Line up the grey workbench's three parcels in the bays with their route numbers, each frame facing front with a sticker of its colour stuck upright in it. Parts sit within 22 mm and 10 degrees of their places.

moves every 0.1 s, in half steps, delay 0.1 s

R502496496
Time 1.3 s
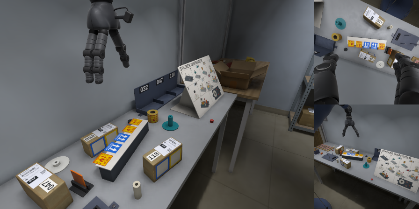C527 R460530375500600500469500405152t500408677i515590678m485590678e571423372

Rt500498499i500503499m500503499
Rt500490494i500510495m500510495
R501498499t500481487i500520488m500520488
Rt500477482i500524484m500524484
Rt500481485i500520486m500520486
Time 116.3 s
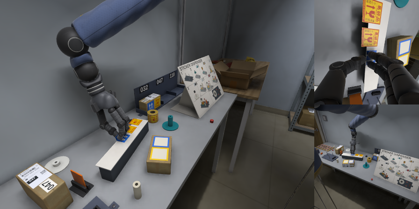C527 R456597377532594488588466467002t500487677i515512678m485512678e518460420

R503498497500498500500t500503499i500498499m500498499
Rt500505498i500496498m500496498
hold
Rt500505498m500495499
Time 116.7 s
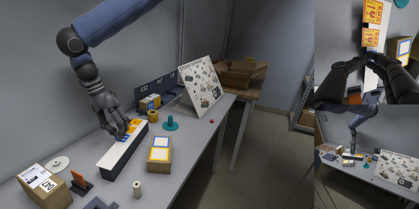C527 R456597377532594488588466468000t500490677i515509678m485509678e518460419

hold
Rm500496499
Ri500498500
R501498499
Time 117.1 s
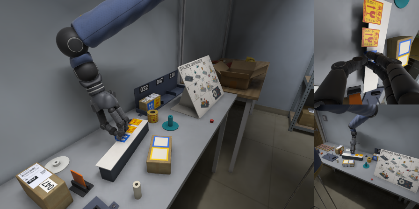C527 R456597377532594488588466468000t500490677i515508677m485509678e518460419

R503492497e497494494
R504486496e496484496
R510474496e494470500
R516464493e498470507
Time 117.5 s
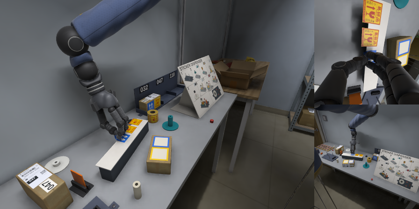C527 R456595377532594488589466468000t500491677i515508678m485508678e518458420

R516452493i500498499e507472516
R519448493m500497499e504474516
R521452494500498494500e499474501
R531464492499494490500e488470487
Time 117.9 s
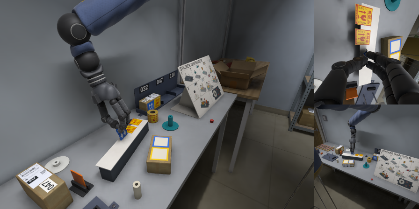C527 R459587376532594488589466468000t500491676i515508678m485508678e520450424

R557478490499488484500e484466480
R579488491499484479500
R602502486498480477500
R614510483496480482500e497498497
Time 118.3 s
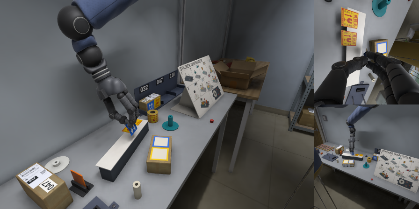C527 R471581375542590490587457476000t500491676i515508678m485508678e518443423

R608516480495482483500e490492490
R588520480495486486500e492506488
R563528482496490487500e493530487
R533528488e492528486
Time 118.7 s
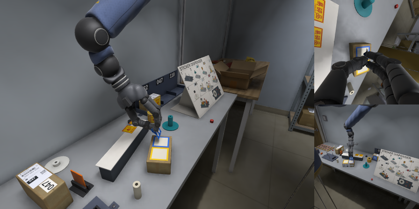C527 R494585371554584494583446489000t500491676i515508678m485508678e518442423

R513534493499498496500
R496530496
R489526497
R489518500
